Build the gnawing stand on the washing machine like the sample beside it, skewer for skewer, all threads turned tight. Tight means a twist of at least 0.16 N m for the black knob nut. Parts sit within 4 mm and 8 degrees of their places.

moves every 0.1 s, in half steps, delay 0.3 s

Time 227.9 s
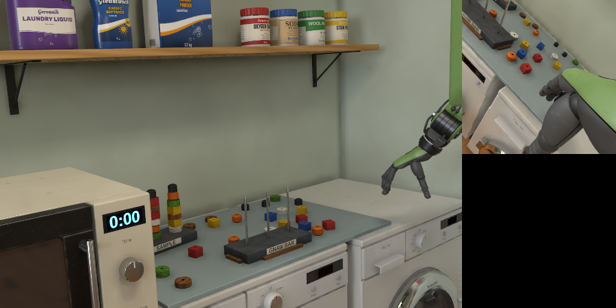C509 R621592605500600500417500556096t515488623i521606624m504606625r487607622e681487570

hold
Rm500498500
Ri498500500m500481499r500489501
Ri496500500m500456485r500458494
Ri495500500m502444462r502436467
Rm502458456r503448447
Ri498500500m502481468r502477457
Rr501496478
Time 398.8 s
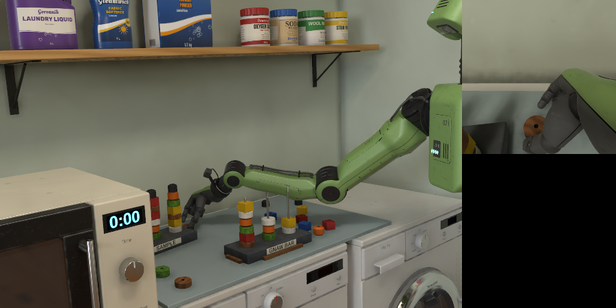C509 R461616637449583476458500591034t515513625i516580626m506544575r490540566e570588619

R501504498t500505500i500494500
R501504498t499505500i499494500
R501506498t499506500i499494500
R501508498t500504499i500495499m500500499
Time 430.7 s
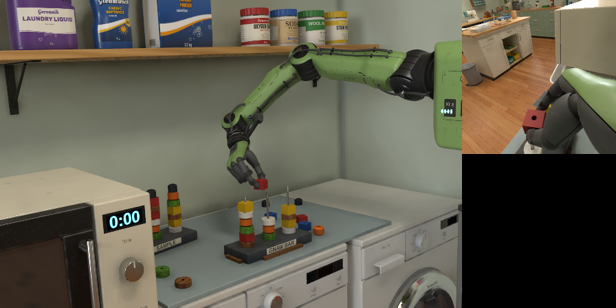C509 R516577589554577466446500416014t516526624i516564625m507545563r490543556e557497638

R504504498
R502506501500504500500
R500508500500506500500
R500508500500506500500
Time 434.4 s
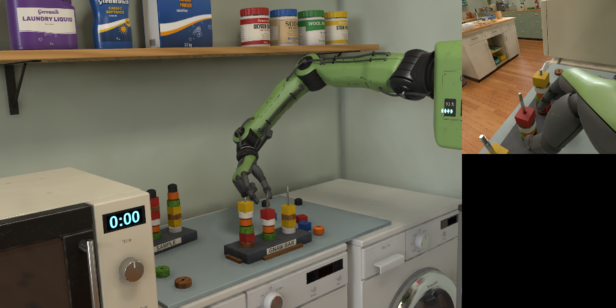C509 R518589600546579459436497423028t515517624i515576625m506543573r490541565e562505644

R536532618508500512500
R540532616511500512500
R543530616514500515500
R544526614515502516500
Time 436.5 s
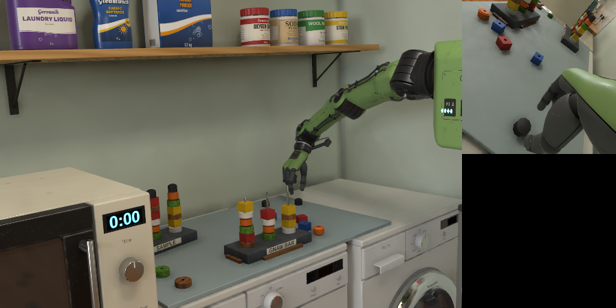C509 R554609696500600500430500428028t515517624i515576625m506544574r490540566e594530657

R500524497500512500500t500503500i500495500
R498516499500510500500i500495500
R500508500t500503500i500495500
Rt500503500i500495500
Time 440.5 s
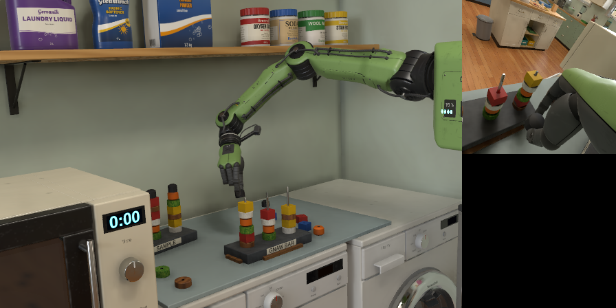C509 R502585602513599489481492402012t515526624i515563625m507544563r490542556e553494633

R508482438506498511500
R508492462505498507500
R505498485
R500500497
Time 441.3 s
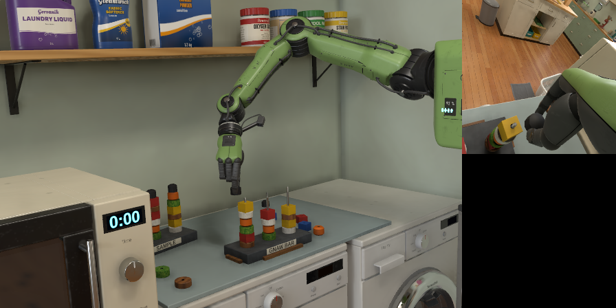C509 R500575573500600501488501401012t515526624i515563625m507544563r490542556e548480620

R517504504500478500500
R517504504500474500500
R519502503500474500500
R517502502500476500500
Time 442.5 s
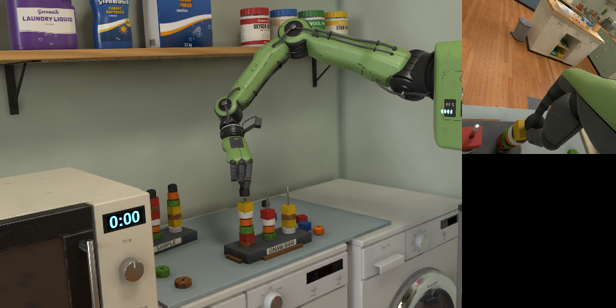C509 R506577574500600500516500401012t515526624i515563625m507544563r490542556e547481619

R500506500
hold
hold
hold
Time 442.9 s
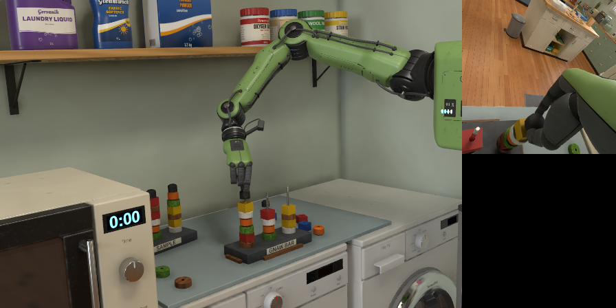C509 R505578574500600500510500401012t515526624i515563625m507544563r490542556e548482620

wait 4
R501502498500502500500
R503506500500504500500
hold
hold
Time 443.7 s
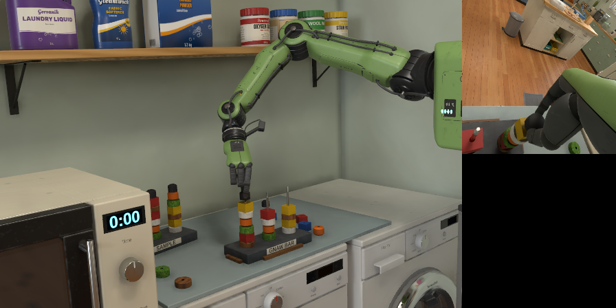C509 R505579574500600500508500400012t515526624i515563625m507544563r490542556e548482620

R501500498
hold
Rt501510498i502491498m500500501r500500501
Rt500499500i500501500m500500502
Rt500495500i500505500m500500503r500499502
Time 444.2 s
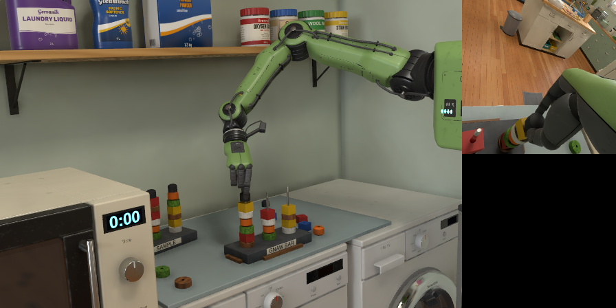C509 R506580574500600500507500400012t515527624i515563625m507544563r490542556e548482620

Rt496496500i504504500r500499502
Rt490500500i510500500m500500502r500499503
Rt485505500i514495500m500500502
Rt486508500i513493500r500500502
Rt493509500i506492500m500500502
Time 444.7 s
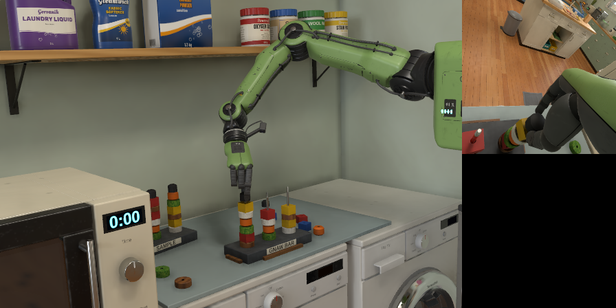C509 R506580574500600500507500400018t513523624i518568625m507544566r490541558e548482620

Rt502510499i498491498r500500501
Rt508511499i493488497
Rt511508499m500500501r500500501
hold
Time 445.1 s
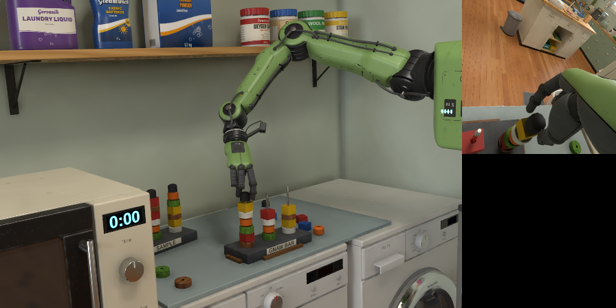C509 R506580574500600500507500400006t498531624i532560626m507544568r490541560e548482621

Rt510506499i495493497
Rt511507499i494493497
Rt512507498i494493496
Rt512508498i493493497m500500501
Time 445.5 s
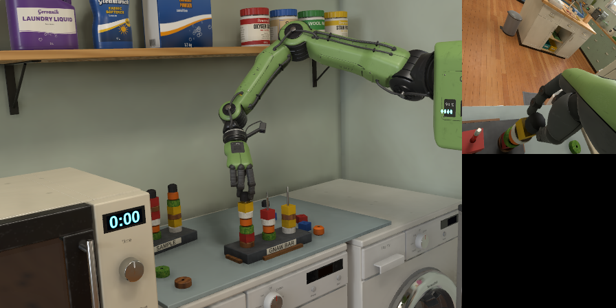C509 R506580574500600500507500400003t501532624i528557625m507544569r490541561e548482621

Rt512509497
Rt512510497i494491496r500500501
hold
Rt506500500i496501500
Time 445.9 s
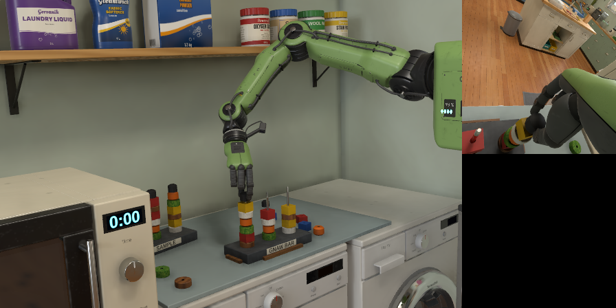C509 R506580574500600500507500400009t506529624i523561625m507544569r490541561e548482621

Rt503498500i498503500
Rt502496500i499505500
Rt499497500i502504500
Rt493499500i507501500
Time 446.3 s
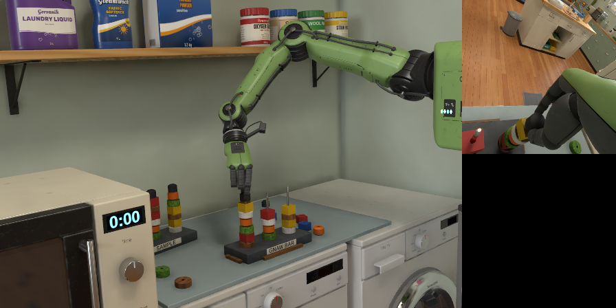C509 R506580574500600500507500400013t513526624i516564625m507544570r490541562e548482621

Rt487503500i513497500
Rt485507500i514493500
Rt490508499i509492499
Rt499510500i501491499
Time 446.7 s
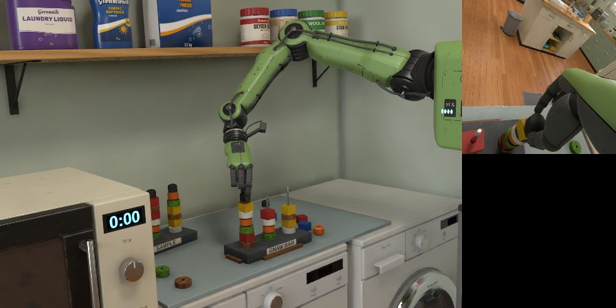C509 R506580574500600500507500400018t512523624i518568625m507544570r490541562e548482621

Rt506511499i495489498
Rt509512499i493489497
Rt510507499i495492497
Rt510506499i495493497
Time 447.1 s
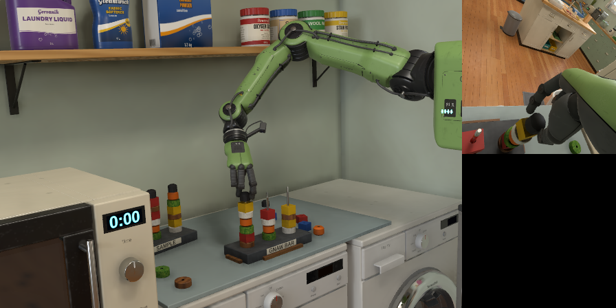C509 R506580574500600500507500400004t499532624i530558625m507544570r490541562e548482621

Rt511506499i495493497
Rt512507499i494493497
Rt512508498i493493497
Rt512509497i493493496
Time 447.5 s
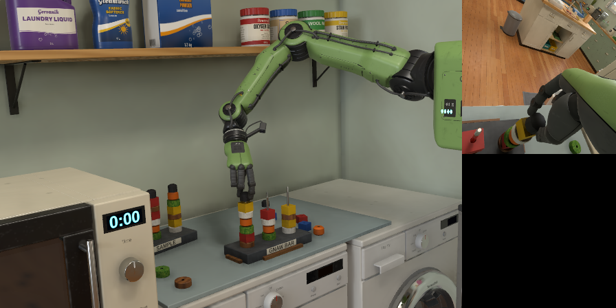C509 R506580574500600500507500400004t501532624i528558625m507544570r490541562e548482621

Rt512510497i494491496
Rt511511497i496490497
hold
Rt504499500i498502500
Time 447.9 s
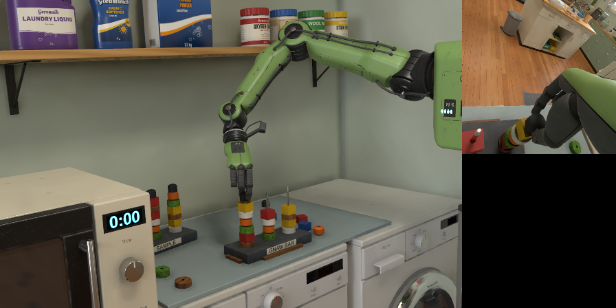C509 R506580574500600500507500400011t508527624i520562625m507544570r490541562e548482621

Rt502496499i498504499
Ri500504499
Rt496498500i505502500
Rt489501500i511499500
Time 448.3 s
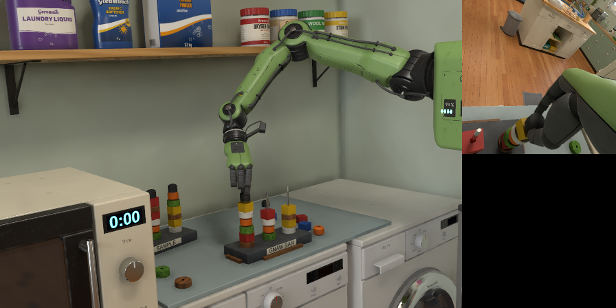C509 R506580574500600500507500400014t514526624i516565626m507544570r490541562e548482621

Rt485506500i514495500
Rt487508500i512493500
Rt495509500i504492500
Rt504510500i497490499
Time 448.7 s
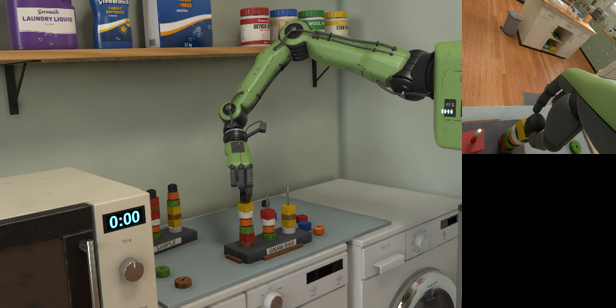C509 R506580574500600500507500400017t507523624i523567625m507544570r490541562e548482621

Rt509512499i493488497
Rt510508499
Rt510507499i495492497
Rt510507499i494493497
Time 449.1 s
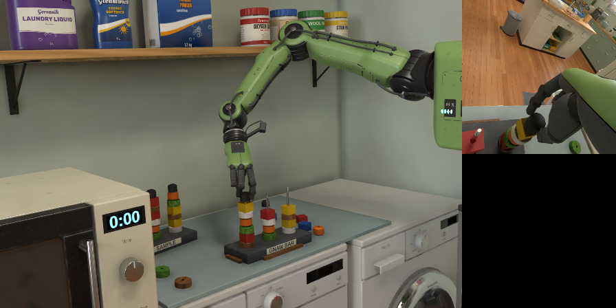C509 R506580574500600500507500400004t500532624i530557625m507544570r490541562e548482621

Rt511507499
Rt512508498i494493496
Rt513509497i494492496
Ri493492496
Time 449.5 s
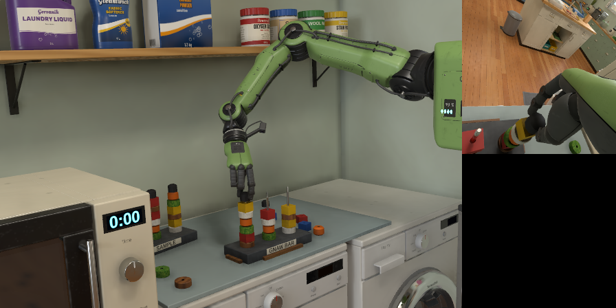C509 R506580574500600500507500400006t502531624i527559625m507544570r490541562e548482621

Rt512510497i494491497
Ri496490497
Rt505500500i497501500
Rt503497500i499503500
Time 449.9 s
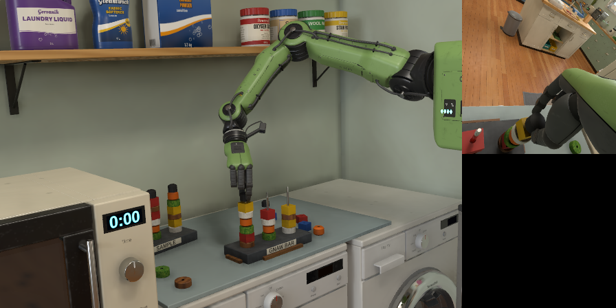C509 R506580574500600500507500400011t509527624i519563625m507544570r490541562e548482621

Rt502496500i500504500
Rt498497500i503503500
Rt491500500i508500500
Rt486504500i513496500
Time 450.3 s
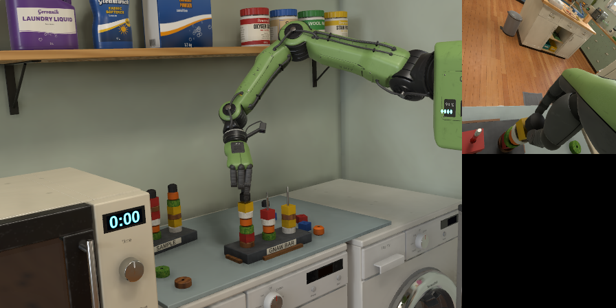C509 R506580574500600500507500400015t514525624i515565626m507544570r490541562e548482621

Rt485508499i513493499
Rt492509499i508492499
Rt501510500i500491499
Rt508511500i495489498
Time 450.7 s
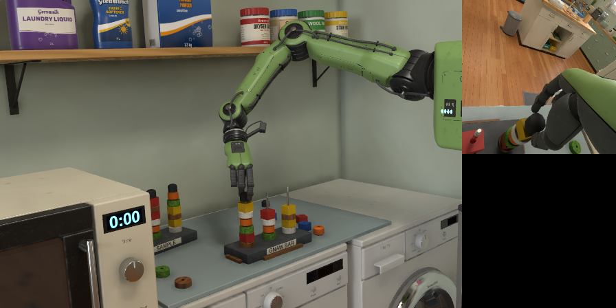C509 R506580574500600500507500400017t507523624i524567626m507544570r490541562e548482621

Rt509511499i493489497
Rt510507499i494492497
Rt510507499
Rt511506499i494493497
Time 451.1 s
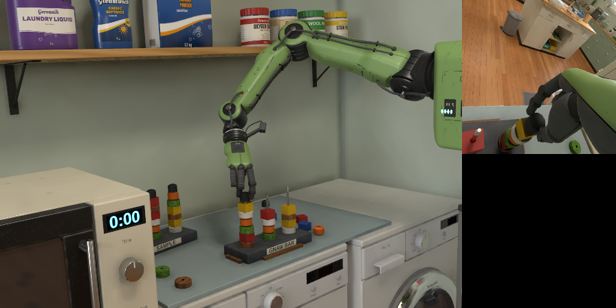C509 R506580574500600500507500400003t500533624i530557625m507544570r490541562e548482621

Rt512507498
Rt513508498i494493497
Rt513509497i494492496
Rt512510497i493491496
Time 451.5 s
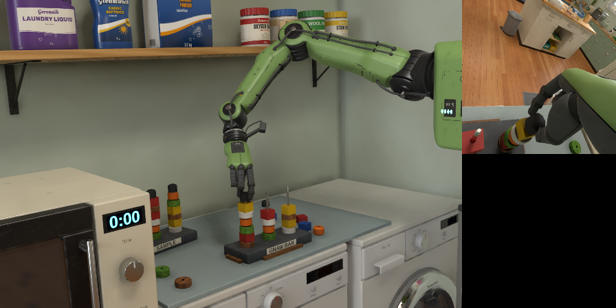C509 R506580574500600500507500400006t503530624i526559625m507544570r490541562e548482621

Rt511511497
Rt509512497i497489497
Rt503499500i498502500
Rt501496500i499504500
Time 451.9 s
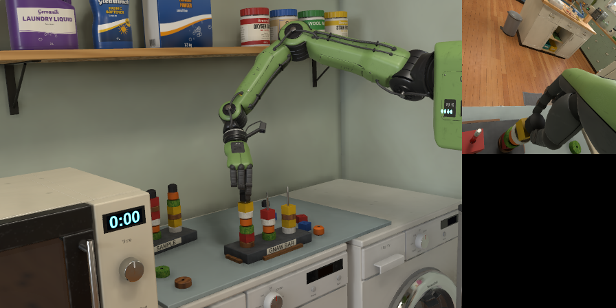C509 R506580574500600500507500400012t509527624i520563625m507544570r490541562e548482621

Rt499496500i501504500
Rt494498500i506502500
Rt488503500i512498500
Rt485507500i514494500
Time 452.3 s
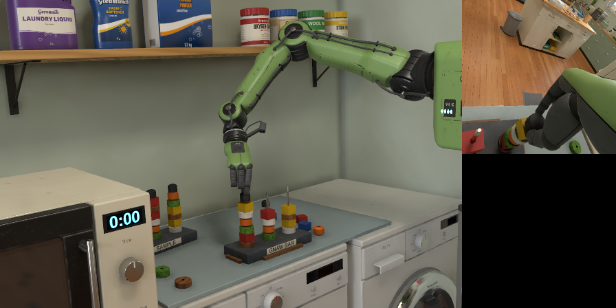C509 R506580574500600500507500400016t514524624i515566625m507544570r490541562e548482621

Rt489509499i511492499
Rt497509499i503491499
Rt505510499i496490498
Rt509511499i493489497
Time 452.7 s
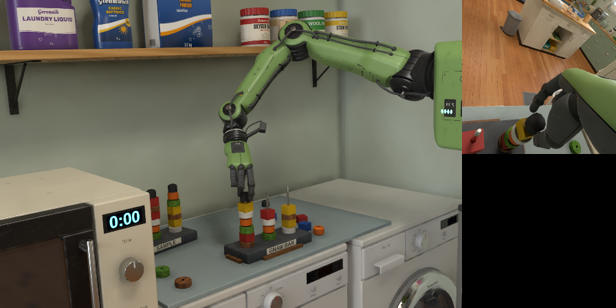C509 R506580574500600500507500400013t501526624i529564626m507544570r490541562e548482621

Rt510508500
Rt510507500i495493498
Rt511507499i495493497
Rt511507499i494493497
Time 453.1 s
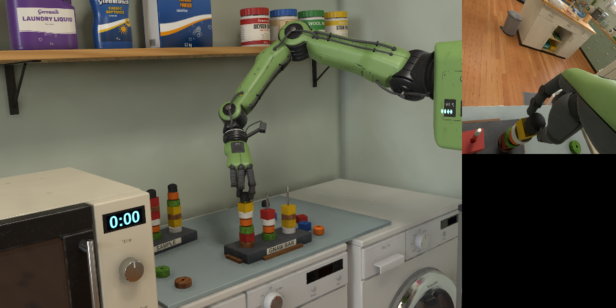C509 R506580574500600500507500400003t500532624i529557625m507544570r490541562e548482621

Rt512508497i494493496
Rt512509497i493492496
Rt512510497
Rt511511497i495490497
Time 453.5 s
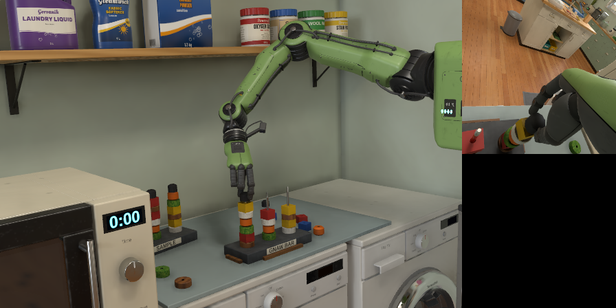C509 R506580574500600500507500400008t504529624i525560625m507544570r490541562e548482621

Ri497490497
Rt504500500i497501500
Rt502497500i499504500
Rt501496500i500505500
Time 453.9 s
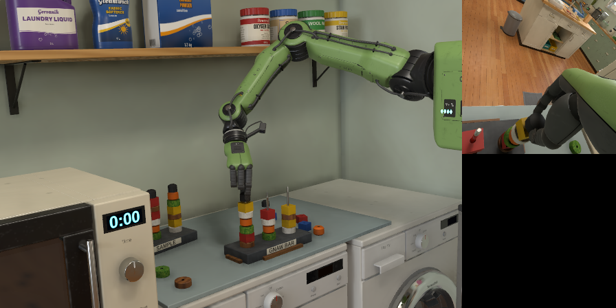C509 R506580574500600500507500400012t511527624i519563625m507544570r490541562e548482621

Rt497497499i504503499
Rt490501500i509499500
Rt485505500i513495500
Rt486508500i513493500
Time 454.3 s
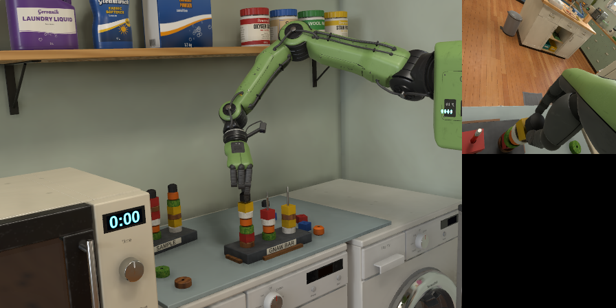C509 R506580574500600500507500400017t515523624i516567625m507544570r490541562e548482621

Rt494509499i507492499
Rt503510499i499490498
Rt508511499i493488497
Rt510508500
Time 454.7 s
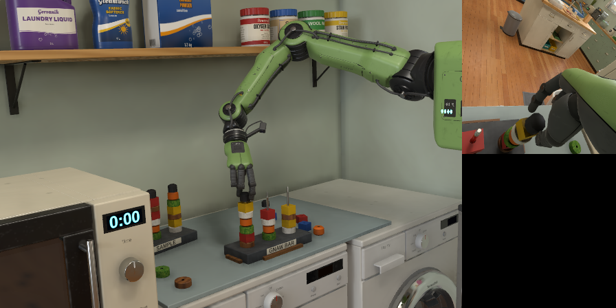C509 R506580574500600500507500400010t499528624i531562625m507544570r490541562e548482621

Rt510507500
Ri495493497
Rt511507498i494493497
Rt512508498i493493497
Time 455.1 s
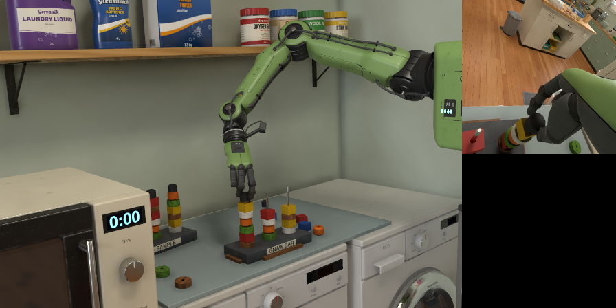C509 R506580574500600500507500400004t501532624i529557625m507544570r490541562e548482621

Rt512508497i493493496
Rt512510497i493492496
Rt511511497i494491497
Rt510512497
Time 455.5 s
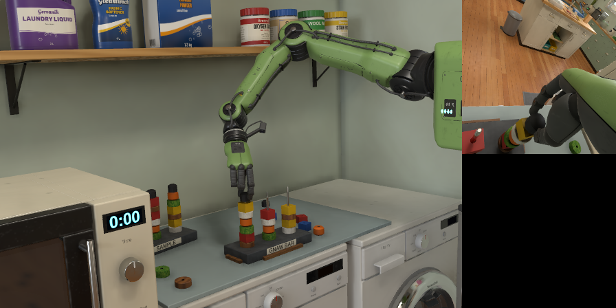C509 R506580574500600500507500400009t505529624i524560625m507544570r490541562e548482621

Rt505500500i497500500
Rt503498500i499502500
Rt502496500i499504500
Rt499497499i502503499
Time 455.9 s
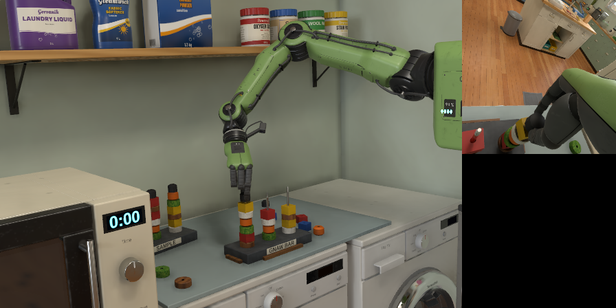C509 R506580574500600500507500400012t513527624i516564625m507544570r490541562e548482621

Rt493499499i507501499
Rt487503500i513497500
Rt485507500i514494500
Rt490508500i509492500
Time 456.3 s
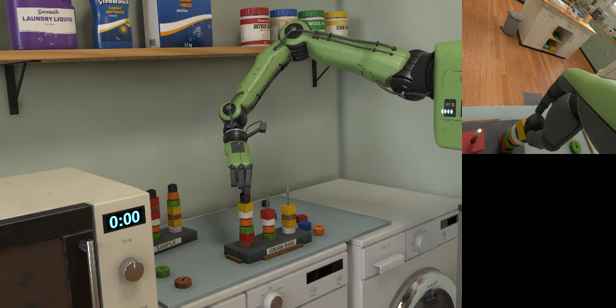C509 R506580574500600500507500400018t514523624i517567625m507544570r490541562e548482621

Rt498510500i501491499
Rt506511499i495489498
Rt509512499i493489497
Rt511508500i495492498
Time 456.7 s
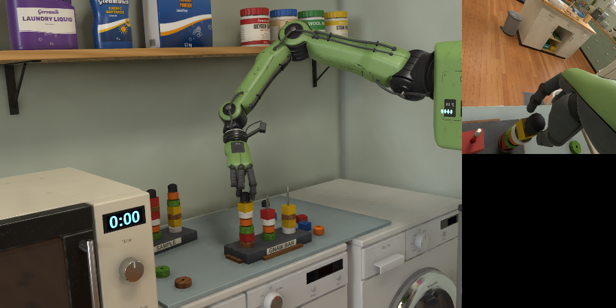C509 R506580574500600500507500400010t499528624i531562625m507544570r490541562e548482621

Rt510507499i495493497
Rt511507499i495493497
Rt511507498i493493496
Rt512508498
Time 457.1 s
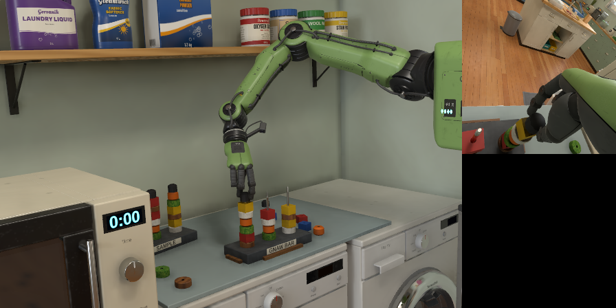C509 R506580574500600500507500400004t501532624i528558625m507544570r490541562e548482621

Rt512509497i493492496
Rt512510497i494491497
Rt511511497i495490497
Rt509512497
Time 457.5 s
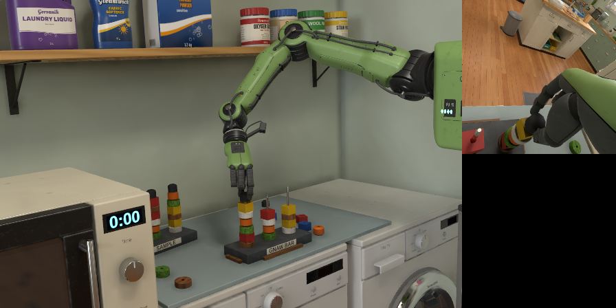C509 R506580574500600500507500400009t506528624i523561625m507544570r490541562e548482621

Rt504499500i498501500
Rt502496500i499504500
Ri500504499
Rt496498499i505503499
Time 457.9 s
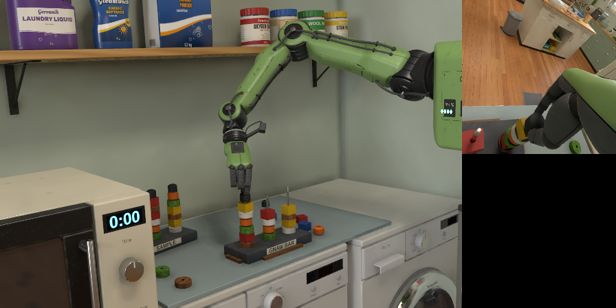C509 R506580574500600500507500400012t513527624i516563626m507544570r490541562e548482621

Rt489502500i511499500
Rt485506499i514495500
Rt487507500i512493500
Rt495509500i504492500
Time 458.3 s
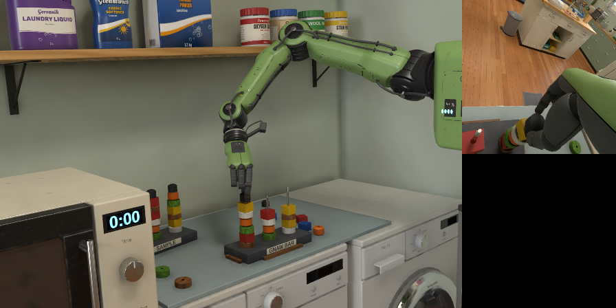C509 R506580574500600500507500400018t513523624i518568625m507544570r490541562e548482621

Rt503510500i497490499
Rt509512499i493488497
Rt510508499
Rt510507499i495492497
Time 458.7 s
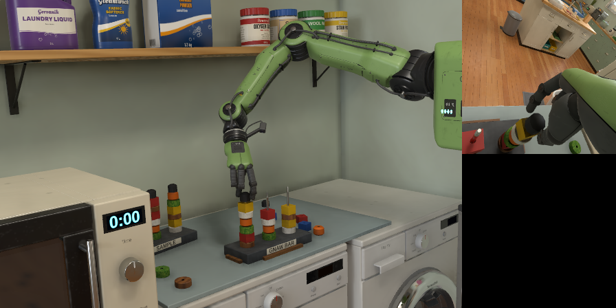C509 R506580574500600500507500400006t499531624i531560625m507544570r490541562e548482621

R501500498t511507499i495493497
Rt511507499i494493497
Rt512508498i493493496
Rt512508497i493492496
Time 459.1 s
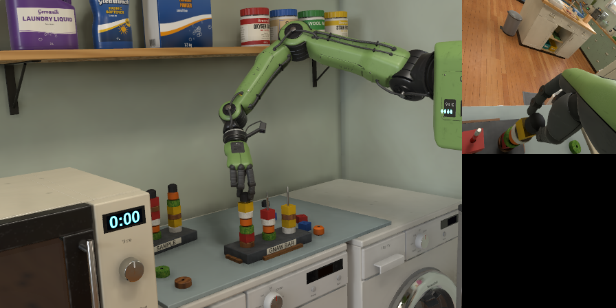C509 R506580574500600500507500400004t501532624i528558625m507544570r490541562e548482621

Rt513509497i494492496
Rt512511497i495490497
Rt510512497i496490497
Rt505500500i497501500
